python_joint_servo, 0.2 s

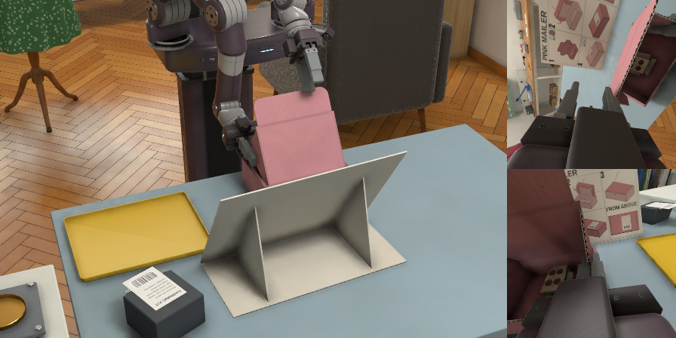R joints -18 49 48 94 18 -90 2, 524 -107 105, 98 0 -18, 1 -100 2, 6. L joints -25 19 6 121 58 -19 -125, 526 44 286, 73 -3 -69, -69 -6 -72, 46. Torso joints 794. Base. Camera 2004 -647 1044, -80 29 -52, 35 94 -2
right.servo_j([-0.321, 0.847, 0.842, 1.637, 0.313, -1.565, 0.040])
right.gripper.move(0.006)
left.servo_j([-0.429, 0.340, 0.102, 2.106, 1.004, -0.333, -2.189])
left.gripper.move(0.046)
torso.move(0.794)
base.move(0.000, 0.000, 0.000)

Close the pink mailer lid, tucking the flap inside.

right.servo_j([-0.321, 0.848, 0.841, 1.636, 0.314, -1.562, 0.039])
right.gripper.move(0.004)
left.servo_j([-0.458, 0.380, 0.120, 2.102, 1.002, -0.374, -2.210])
